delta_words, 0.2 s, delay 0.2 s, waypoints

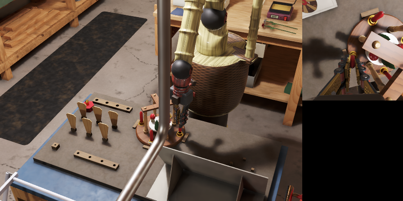R 101 1122 1271, 0 100 1, -78 0 63, 11. Base. Camera 1245, -2 62 79, 100 3 0

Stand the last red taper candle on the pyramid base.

R down 1 tipnear 1 close 11 B500500500
